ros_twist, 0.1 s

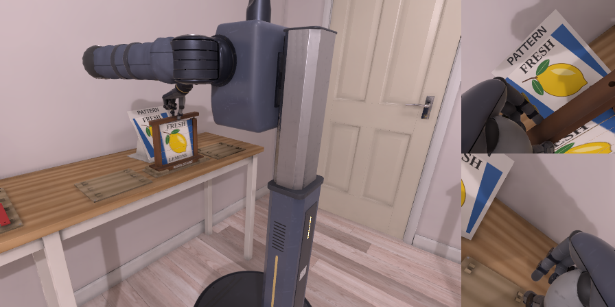R 482 -306 272, 1 0 -100, 100 -3 1, 6, tips 15 32 124, 16 61 125, 6 44 74, -10 40 66, -21 39 59. L 479 -26 231, 14 -1 -99, -99 4 -14, 12, tips 15 -27 125, 15 -65 126, 6 -44 67, -10 -41 60, -22 -41 54. Base. Camera -405 652 435, 61 -72 -33, -76 -65 2

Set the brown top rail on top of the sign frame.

right_twist: {linear: {x: 0.000, y: 0.000, z: 0.000}, angular: {x: 0.00, y: 0.00, z: 0.00}}
right_gripper: {position: 0.006}
right_thumb: {thumb_x: 0.000, thumb_y: 0.000, thumb_z: 0.000}
right_index: {index_x: 0.000, index_y: 0.000, index_z: 0.000}
right_middle: {middle_x: 0.000, middle_y: 0.000, middle_z: 0.000}
right_ring: {ring_x: 0.000, ring_y: 0.000, ring_z: 0.000}
right_little: {little_x: 0.000, little_y: 0.000, little_z: 0.000}
left_twist: {linear: {x: -0.005, y: 0.002, z: -0.005}, angular: {x: 0.00, y: 0.00, z: 0.00}}
left_gripper: {position: 0.000}
left_thumb: {thumb_x: -0.007, thumb_y: 0.096, thumb_z: 0.024}
left_index: {index_x: -0.011, index_y: -0.087, index_z: 0.024}
left_middle: {middle_x: 0.000, middle_y: 0.000, middle_z: 0.000}
left_ring: {ring_x: 0.000, ring_y: 0.000, ring_z: 0.000}
left_little: {little_x: 0.000, little_y: 0.000, little_z: 0.000}
cmd_vel: {linear: {x: 0.000, y: 0.000}, angular: {z: 0.00}}
